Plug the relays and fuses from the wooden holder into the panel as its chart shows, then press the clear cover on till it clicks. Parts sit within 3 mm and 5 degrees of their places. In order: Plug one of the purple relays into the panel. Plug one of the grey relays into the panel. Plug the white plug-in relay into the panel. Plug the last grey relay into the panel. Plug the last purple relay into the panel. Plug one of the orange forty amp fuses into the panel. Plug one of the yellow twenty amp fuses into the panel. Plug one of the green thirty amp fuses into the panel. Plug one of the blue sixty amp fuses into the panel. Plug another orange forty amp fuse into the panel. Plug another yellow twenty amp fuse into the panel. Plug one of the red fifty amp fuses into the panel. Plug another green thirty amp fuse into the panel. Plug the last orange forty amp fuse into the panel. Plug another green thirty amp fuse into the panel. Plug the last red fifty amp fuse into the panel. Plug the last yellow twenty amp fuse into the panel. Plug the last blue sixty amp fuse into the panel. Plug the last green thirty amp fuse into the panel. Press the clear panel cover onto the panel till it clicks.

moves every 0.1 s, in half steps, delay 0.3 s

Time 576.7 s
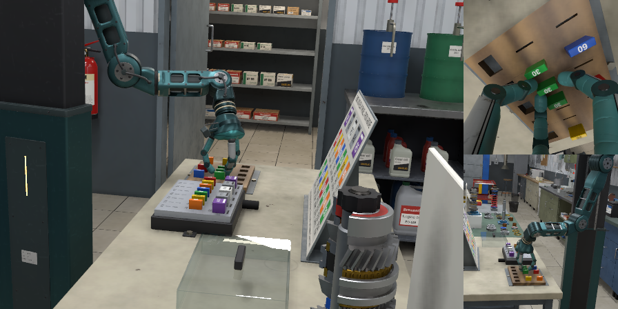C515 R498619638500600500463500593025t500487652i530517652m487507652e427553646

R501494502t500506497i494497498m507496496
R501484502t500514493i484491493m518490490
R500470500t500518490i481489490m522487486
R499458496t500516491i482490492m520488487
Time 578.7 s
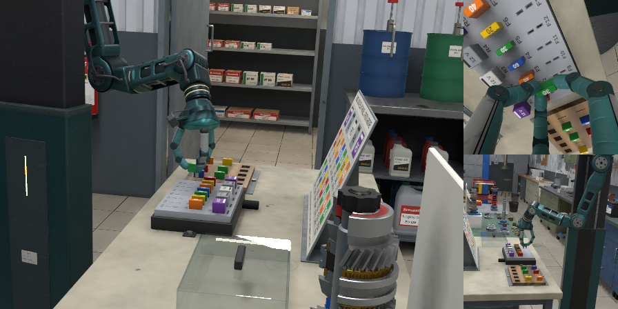C515 R480601579500600501463499593017t500490652i524514651m489506652e419555631

R475508420m527484479
R480516435m527484479
R486524458
R492530477
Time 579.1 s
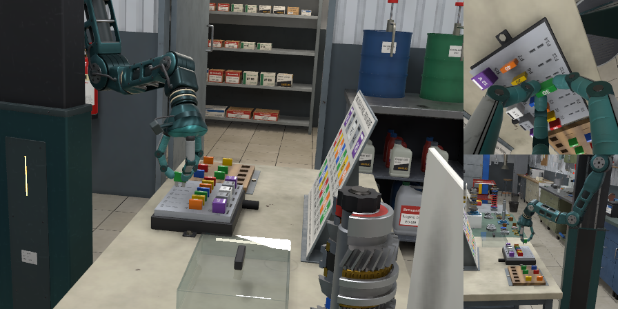C515 R474601559500600500463499593016t500490652i524514651m489506651e421553622

R497526492t500519488i479488490m525485482
R499516498t500515491i484491493m520488486
R500508500
Rm520488486
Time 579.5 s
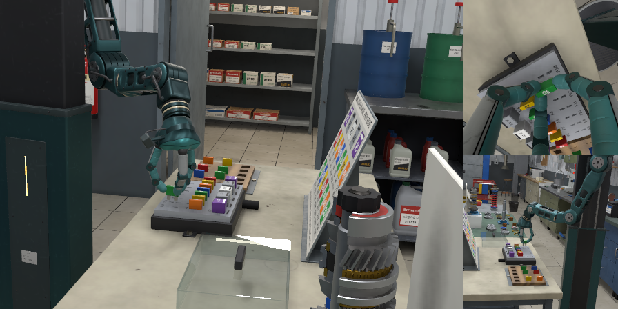C515 R472607551500600501463499593016t500490652i524514651m489506651e422551617

Rm520487486
hold
hold
R498502501500498494500
R496504501499498490500
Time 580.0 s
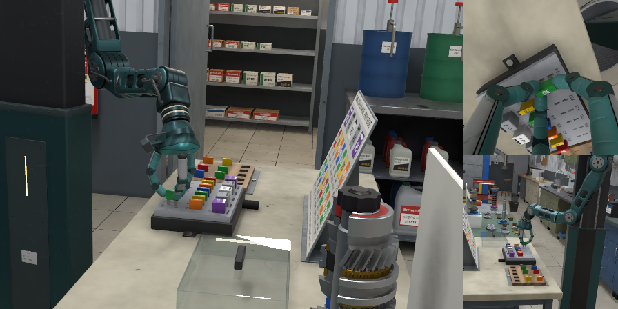C515 R472608551500600500463500593017t500490652i524514651m489506652e422551617

R494506502497498492500
R498508501
R500510500
R500512500
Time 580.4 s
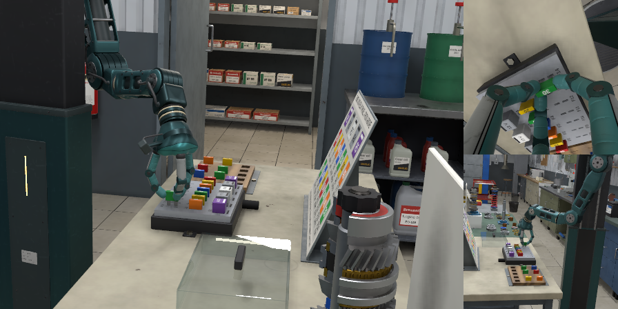C515 R471609551504600499462502593017t500490652i524514651m489506652e420552618

R500514500501500497500
R498514501501500496500t500518490i482489492m523486484
R498516501500500494500t500520488i479488490m525484481
R499516503500500494500t500522487i476486488m527483479
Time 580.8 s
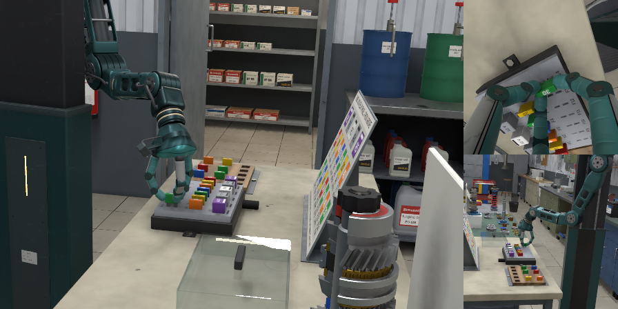C515 R471610551505600499462503592017t500490652i524514651m489506651e420552619

R497520503501500496500t500522486m527483478
R499522503501500496500m527483478
R499522503m527483479
Ri477487489m527483479
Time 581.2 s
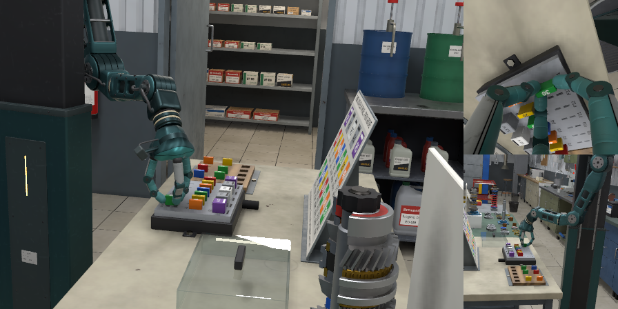C515 R471611551510600498462505592016t500490651i523514650m489506651e418552619

R501510502501500504500m527483479
R501504502502500506500m527483479
R501502502502500506500m527483479
R500498500m527483479
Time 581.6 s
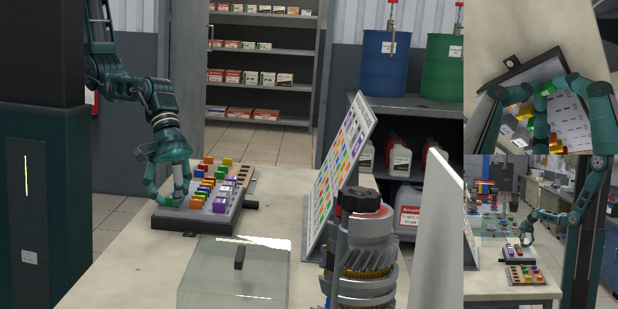C515 R471612551511599498462506592016t500490651i523513650m489506651e417553620

Rm527483479
Rt500520489i480488491m524484482
Rt500516491i485492494m520486486
Rm520486486
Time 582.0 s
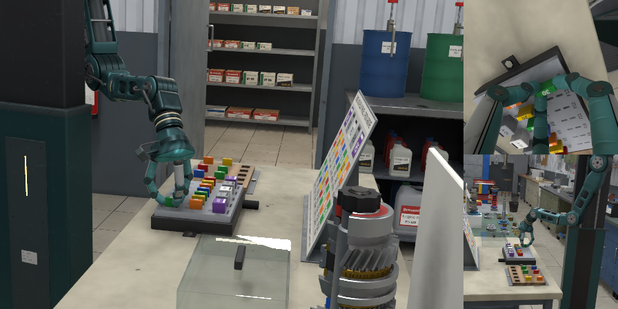C515 R471612551508600499462504592016t500490651i523514651m489506651e419552619

Rt500498499i504502499m502498497
Rt500492500i507504499m494504499
Rt500491499
Rt500492500i509505500m493504500
Rt500499501i504502501m498501501
Rt500503501i501501502m502499502
